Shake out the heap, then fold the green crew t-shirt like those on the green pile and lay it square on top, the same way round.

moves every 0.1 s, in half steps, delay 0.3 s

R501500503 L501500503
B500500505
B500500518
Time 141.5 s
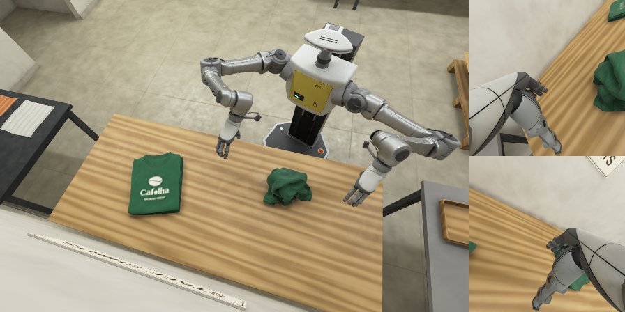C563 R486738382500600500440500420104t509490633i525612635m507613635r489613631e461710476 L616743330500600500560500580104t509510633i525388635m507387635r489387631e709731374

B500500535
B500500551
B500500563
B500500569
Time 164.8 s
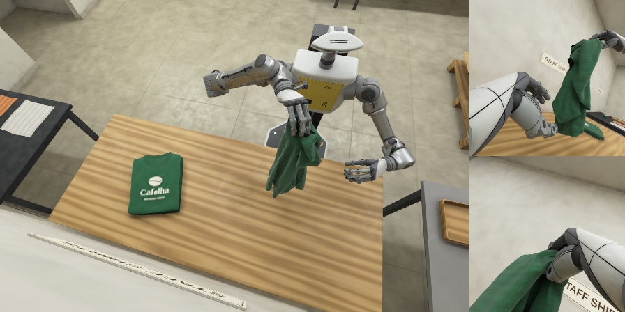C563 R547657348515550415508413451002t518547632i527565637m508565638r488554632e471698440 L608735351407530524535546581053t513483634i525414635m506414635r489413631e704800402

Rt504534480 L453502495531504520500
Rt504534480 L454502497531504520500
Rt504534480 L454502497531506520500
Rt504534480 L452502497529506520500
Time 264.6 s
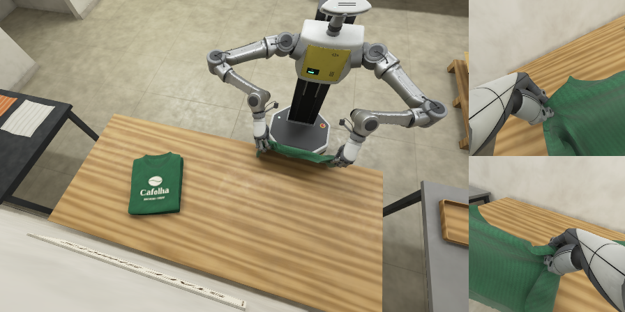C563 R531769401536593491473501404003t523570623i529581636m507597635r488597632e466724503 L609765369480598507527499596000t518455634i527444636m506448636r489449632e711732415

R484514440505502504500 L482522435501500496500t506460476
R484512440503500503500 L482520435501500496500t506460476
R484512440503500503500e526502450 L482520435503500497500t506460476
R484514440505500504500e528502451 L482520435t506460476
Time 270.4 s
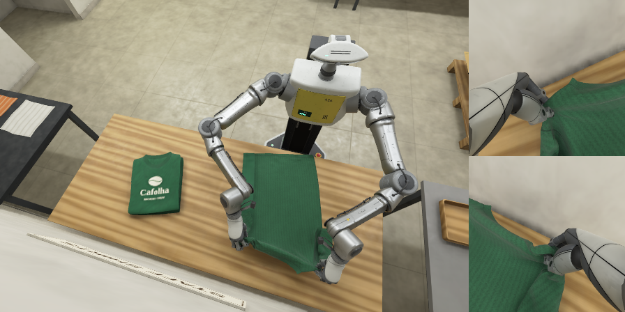C563 R501784287530595495483500402003t523570623i529581636m507597635r488597632e463733400 L577784254485598512518490598000t518454634i527444636m506448636r489449632e655737333

R500520489500496504500 L502524490503496499500t506460476
R502520490 L502524488503496499500t506460476
R502518490500498504500 L500524489503496499500t506460476
R500518494500496504500 L499522491503496499500t506460476
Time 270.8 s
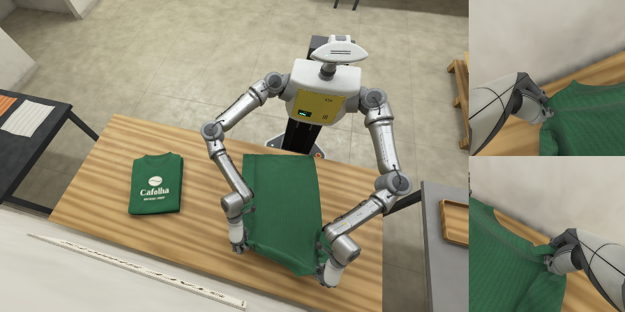C563 R501788285528596496485500401003t523570623i529581636m507597635r488597632e465735397 L577789251485598514515488598000t518454634i527444636m506448636r489449632e651739333

R503518503504498506500 L500520496503498497500t506460477
R506518511508500507500 L502516501505500498500t506460477
R507516516508500507500 L501514503506500496500t506460476
R506516517508500507500 L501516503506500496500t506460476
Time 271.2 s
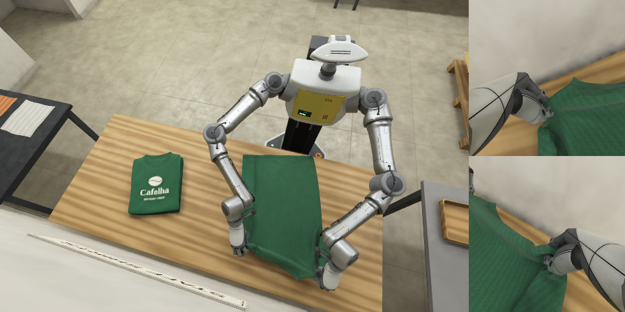C563 R500792283525597497488500401003t523570623i529581636m507597635r488597632e467737395 L576794249485598516513486598000t518454634i527444636m506448636r489449632e646740333

R504518517510500508500 L499516502506500496500t506460477
R504518517510498506500 L501516503t506460477
R505516515509498504500 L502514505501500496500t506460477
R504514517509500504500 L505512504501500498500t506460477
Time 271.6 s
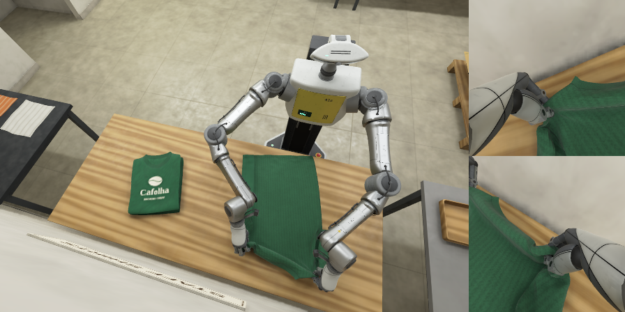C563 R501795286520598503487506401003t523570623i529581636m507597635r488597632e468737394 L577797249488597520513481597000t518454634i527444636m506448636r489449632e642740334

R504512517509500504500e504490495 L502510505t506460477
R504512517507500503500 L502510505t506460477
R502512516507500503500 L502510505t506460477
R501510515508500501500 L503508503t506460477
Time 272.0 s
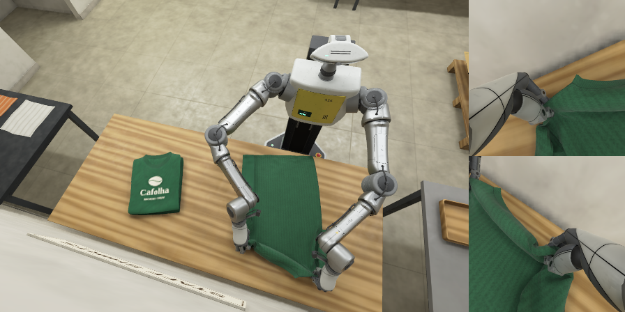C563 R502799289517598510488512402003t523570623i529581636m507597635r488597632e469736393 L577799249489597522512479597000t518454634i527444636m506448636r489449632e640742334

R501506509i496483496 Lt506460477
L501502503t506460477
Lt506460477
Lt506460477
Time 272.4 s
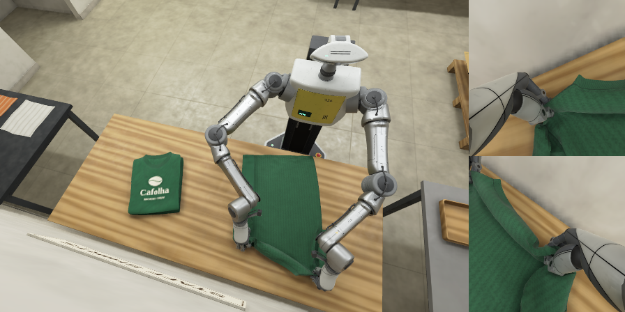C563 R502801292516598515488517402003t523570623i529581636m507597635r488597632e469735393 L577801250489597522513479597000t518454634i527444636m506448636r489449632e641743334

R501502503 Lt506460477
Lt506460477
Lt506460477
Lt506460477
Lt506460477
Lt506460477
Lt506460477
R500500500t497484506i495494500m500480500r500480500 Lt505462478i491526487m499512492r500499500
R500500496t489440511i494497500m500483500r500484500 L500500500t502479489i495511495m500500497r499490501
R499500491t488430509i494501500m500491500r500491499 L501500498t497509499i499488501m500483500r499477501
R500500489t492450504i498506500m500502500r500503499 L501498498t496526501i499477500m500473500r500473500
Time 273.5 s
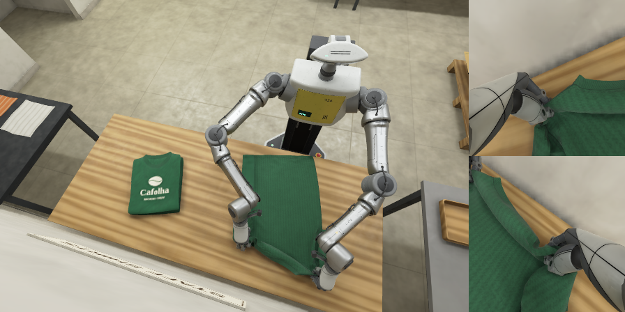C563 R503801292516597515488517402002t523570622i529581635m507596635r488596632e469735393 L577802250489597522513479597000t518454634i527444636m506448636r489449632e641743334

R501500487t498490500i501506500 L500498500t495529501i498476498m500476500r501483499
R499498487t500505500i501495499m500497499r501500500 L498498499t497520500m500485499r501490499
R498498489t501524499i500484497m500491498r500495500 L498498499t499506500i499494499m500495500
R498500489t503537493i499476494m499486496r500492500
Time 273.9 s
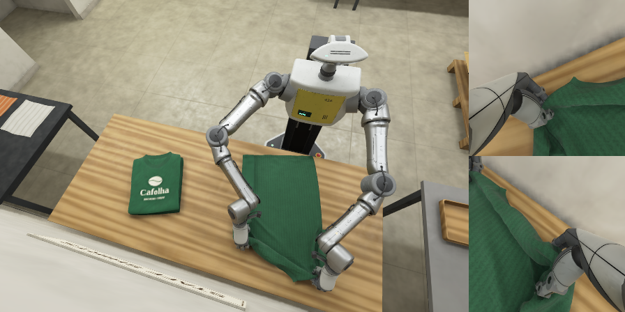C563 R502801290516597515488518402062t511505633i523582635m507584636r488584631e471736391 L577801249489597522512479597025t515469634i526429637m507427636r488425632e640742334

R500500489t503535492i499479495m499486497r500490500 L500498500
R498500489t500516496i500488498m500489499r500489500 Lt500499500
R498498489t497497502i500497502m500493501r500489500 L500498500
R498500489t497492503i500498502m500495502r500489500 L501498498
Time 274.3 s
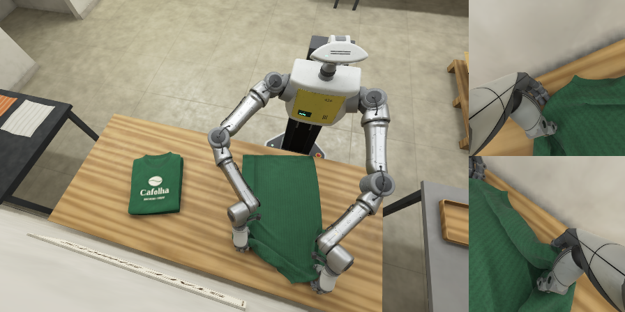C563 R502801287516597516488518402016t516535631i523564631m506573633r488579631e473736389 L576801249489597522512479597046t513481634i525418635m507418636r489419631e639742334

R501494487t497492503i501499502r500489500 L501496498
R498484489t498493502m500497501r500490500 L503486499
R497472490i501499502m500497501r500492500 L503478499497500501500
R497468492499500502500t499497501r500494500 L503472499e502480494
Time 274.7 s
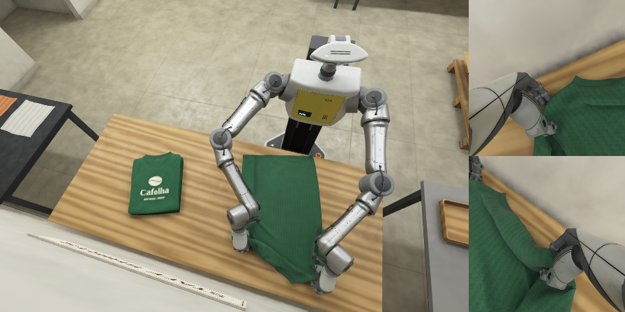C563 R501801284516597516488518402007t517537631i523558633m506563634r489565631e475736387 L576801248489597522512479597046t514480634i525418635m507418636r489419631e637742334

R497468490m500498501 L503472499497500501500
R498466489t500500501i500498500m500497500r500497500 L503472499
R497468490r500497500 L503476499498500499500
R497468490i500498500 L503472497
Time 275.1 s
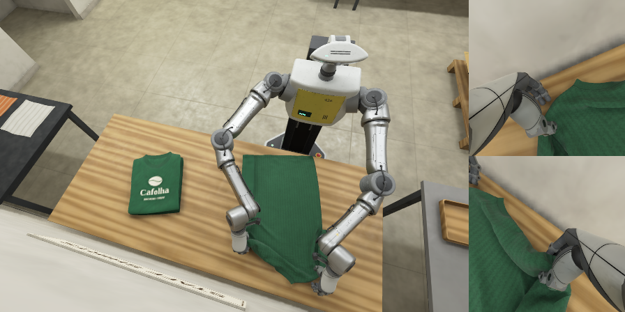C563 R500795282516598515488517402011t515531633i525557635m506560635r489555632e477733386 L576796247489597521512480597046t514480634i525418635m507418636r489419631e639738333

R493464497t500501500i500498500m500498500 L508468501496500500500
R480452518497500501500 L526454510496504500500
R470444540496500500500t500501500i500498500 L542444518496506500500
R462440550494500500500m500498500e443466547 L549434523495508502500
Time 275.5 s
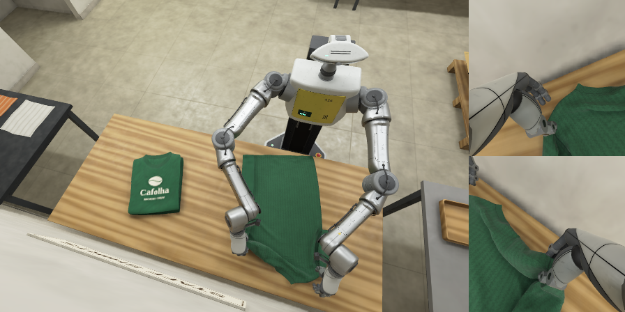C563 R500789279516598515488517402009t515531634i525555635m506557635r489552632e478729384 L577791246489597520512482598046t514480634i525418635m507418636r489419631e641736333

R461442551t500501500e449466549 L548436525495508502500
R462442550496500500500t500502500i500498500 L550438521497508501500
R462442550496500500500 L552440522497508501500
R460442549496500500500m500499500 L550436521497508501500
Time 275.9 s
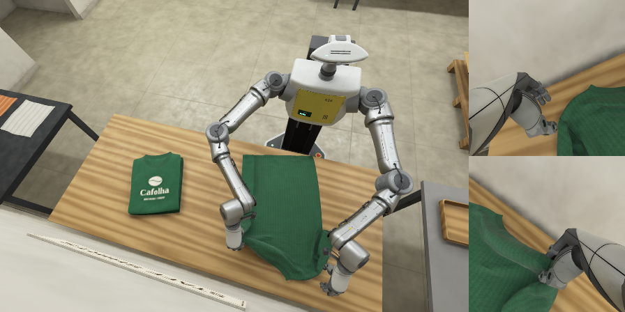C563 R493777286515598512488514402006t515532634i525554635m506555635r489552632e467723394 L585779249489598516517486598046t514480634i525418635m507418636r489419631e657732332

R462442550t500502500i500499500m500498500 L551436524497508501500
R462442548496500499500i500499500 L549436523496508500500e556466511
R466450543496500500500e474468546 L544446519497508501500
R479470526t500503500m500499500e487478523 L525468512
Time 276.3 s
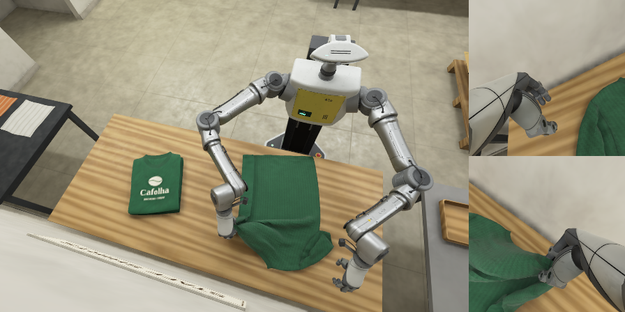C563 R485765296514599508487510401004t516532634i525552635m506554635r489552632e458717405 L595766253489598514522489597046t514480634i525418635m507418636r489419631e671727334

Rm500498500 L509490505500502500500
hold
R502502501t501504499
Rm500498499
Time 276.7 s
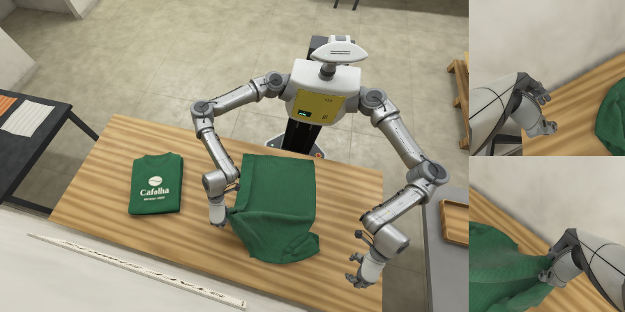C563 R480757303514599506487508401003t516533635i525551635m506553636r489552632e454713411 L602757256489599512526491596046t514480634i525418635m507418636r489419631e677722336

hold
hold
hold
hold
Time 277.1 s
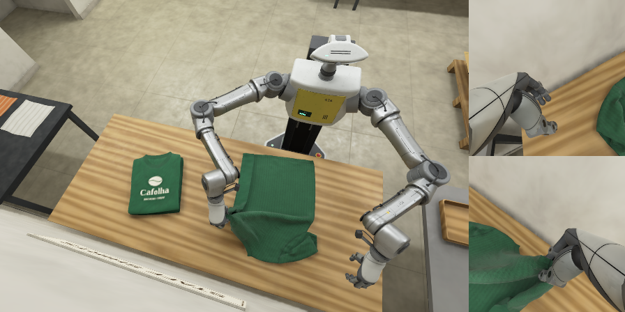C563 R480757303514599506487508401002t516533635i525551635m506552636r489552632e454713411 L602757256489599512526491596046t514480634i525418635m507418636r489419631e677722336

hold
hold
hold
hold
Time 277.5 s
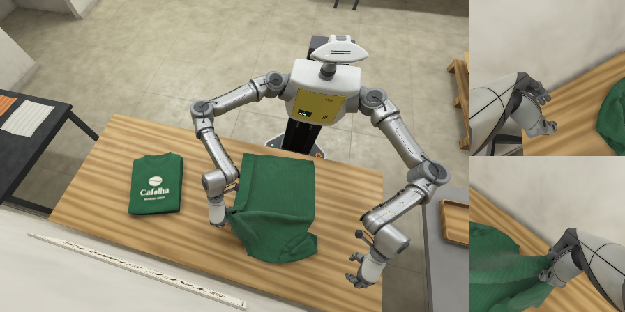C563 R480757302514599506487508401002t516533635i525551635m506552636r489552632e454713411 L602757256489599512526491596046t514480634i525418635m507418636r489419631e677722336

hold
hold
hold
hold
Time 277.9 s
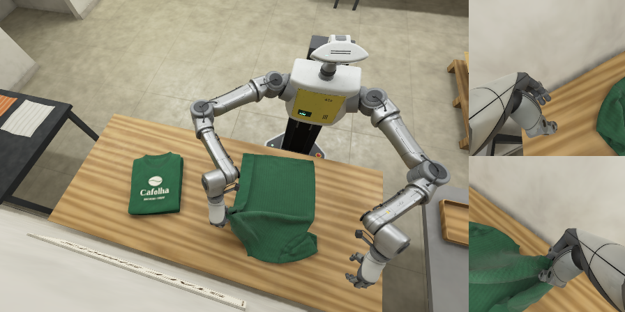C563 R480757302514599506487508401002t516533635i525551635m506552636r489552632e454713411 L602757256489599512526491596046t514480634i525418635m507418636r489419631e677722336

hold
hold
hold
hold
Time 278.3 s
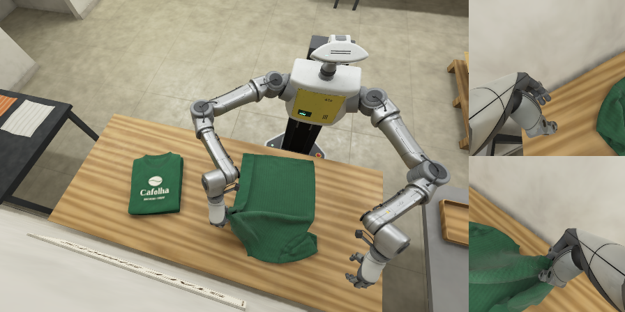C563 R480757302514599506487508401002t516533635i525551635m506552636r489552632e454713411 L602757256489599512526491596046t514480634i525418635m507418636r489419631e677722336

hold
R499516491498500499500 L481504504497508501500
R497532480 L462508505496516500500
R494544472496498500500 L448510506494520500500
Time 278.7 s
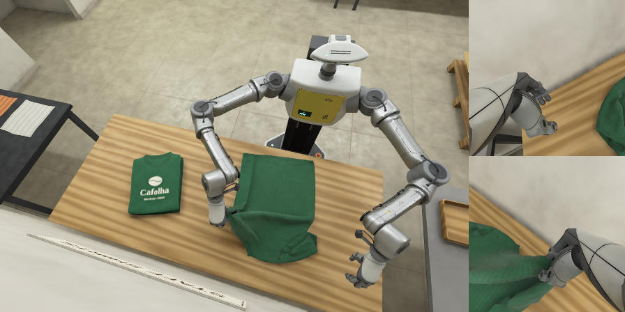C563 R480757302514599506487508401002t516533635i525551635m506552636r489552632e454713411 L602757256489599512526491596046t514480634i525418635m507418636r489419631e677722336

R494542472 L449510504494520500500
R495542474494500500500 L450510507494520500500
R497540475494502500500 L452510507494518500500
R497542475493500502500 L450510507494518500500
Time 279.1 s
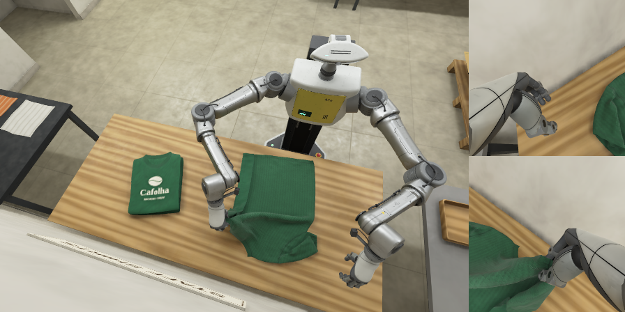C563 R479764298514599505488507401002t516533635i525551635m506552636r489552632e456718407 L594759256490599510536494593046t514480634i525418635m507418636r489419631e672724334

R496540473 L450510507496520500500
R496542473496500500500 L450510507496520500500
R496542477496500500500 L453510506494520500500
R502538494 L459510506494518500500
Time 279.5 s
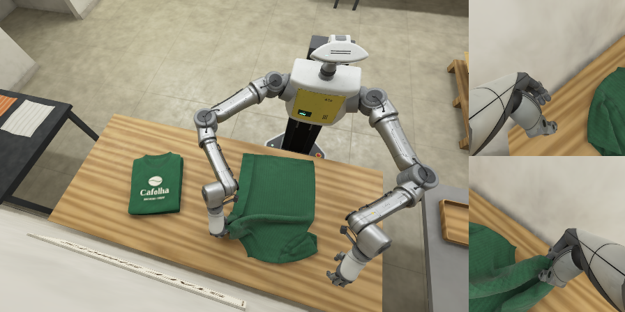C563 R478772292514599501488503401002t516533635i525551635m506552636r489552632e459723404 L584761257492599507549498587046t514480634i525418635m507418636r489419631e666726333

R510530512502500501500 L467510509496518499500
R515530523504500500500 L471512508498518499500
R514530525505500498500e495506507 L471512508498518499500
R513530522507500498500 L472512506498518499500
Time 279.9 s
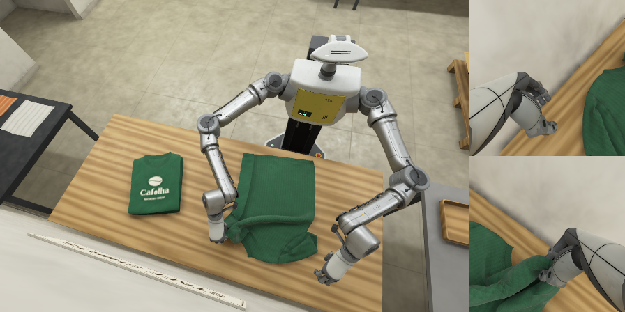C563 R477780288514599500488501401002t516533635i525551635m506552636r489552632e460728402 L575763258494600505560500580046t514480634i525418635m507418636r489419631e660727332

R513528522506500500500 L471512508498518499500
R513530522506500500500 L472514506498518499500
R512530524506500500500 L470512506499518497500
R513526527507500498500 L469510507497518497500
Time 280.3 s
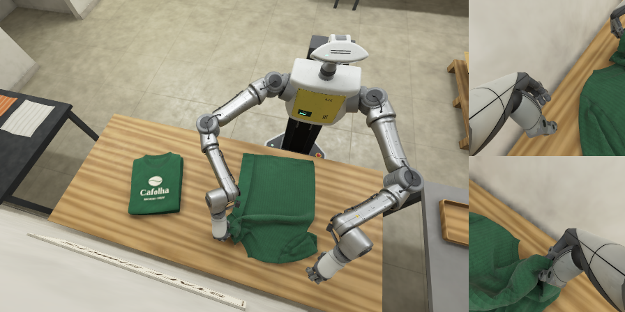C563 R480786293515599504488506401002t516533635i525551635m506552636r489551632e459729404 L568765259495600505570500571046t514480634i525418635m507418636r489419631e654728332

R515520529507500498500 L471510508496518499500
R516518532509500499500 L474512507496518499500
R518518532509500499500 L471512508496518499500
R516520532509500499500 L469512507496518499500
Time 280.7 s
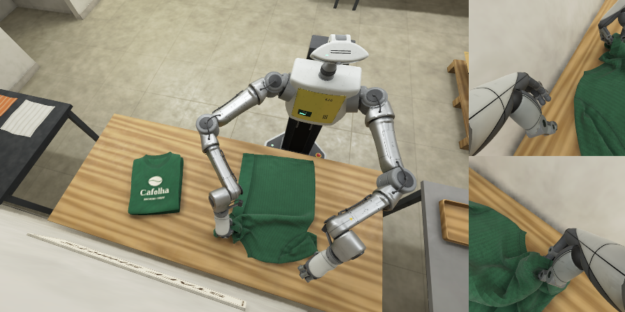C563 R483792298515598509488511401002t516533635i525551635m506552636r489551632e458731406 L562768260498600504579499561046t514480634i525418635m507418636r489419631e648728332

R515518529509500499500 L469512507496518499500
R516518530509500499500 L471512508496518499500
R516518532509500499500 L473512509496518499500
R512514530e494498510 L478512507498516499500
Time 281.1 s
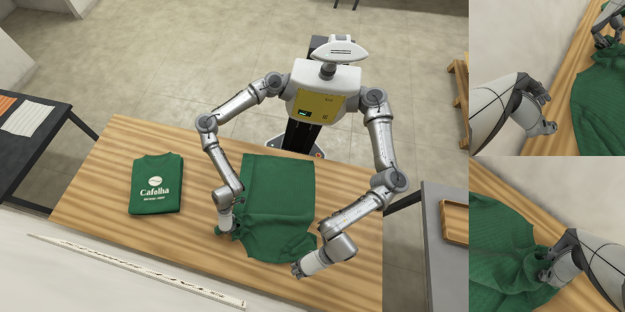C563 R486796304516598514488516402002t516533635i525551635m506552636r489551632e457732408 L556770261499600502586500550046t514480634i525418635m507418636r489419631e641729332

R509510527503500499500e492494510 L485512505500512500500
R508510524 L490512505500512500500e477496504
R508510523 L492512505500510500500e478496502
R505504515 L494504504499506502500
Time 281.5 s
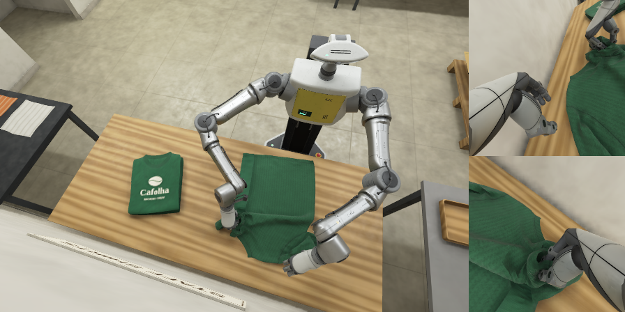C563 R488798310516597519488521403002t516533635i525551635m506552635r489551632e455731410 L551773262500600500592500540046t514480634i525418635m507418636r489419631e634729333

hold
R503504503
hold
hold
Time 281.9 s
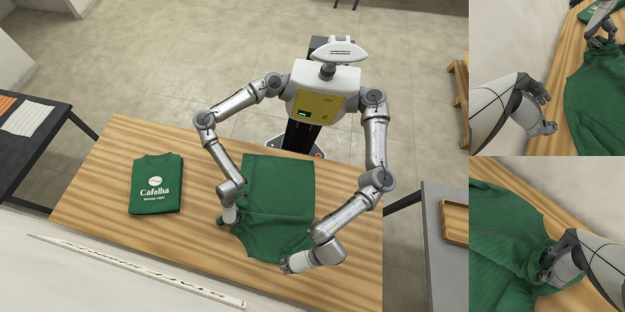C563 R489800314517597519488521403002t516533635i525551635m506552635r489551632e454731412 L549775263500600500594500534046t514480634i525418635m507418636r489419631e632729333

hold
hold
L503500503
hold
hold
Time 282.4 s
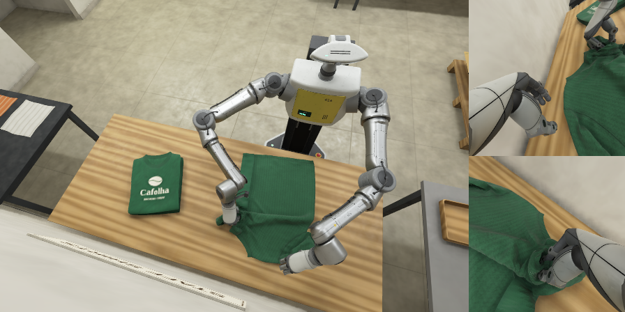C563 R489800314517597519488521403002t516533635i525551635m506551635r489551632e454731412 L549775263500600500594500534046t514480634i525418635m507418636r489419631e632729333

hold
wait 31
R499502502498500499500t500503500i500502501m500502501r500502500 L490520505500508500500
R499502502496500500500t499495500i502514503m501514502r500509501 L477542510498516499500
R499502502496500500500t498487499i503527502m501529502r500530502 L469556514499520497500
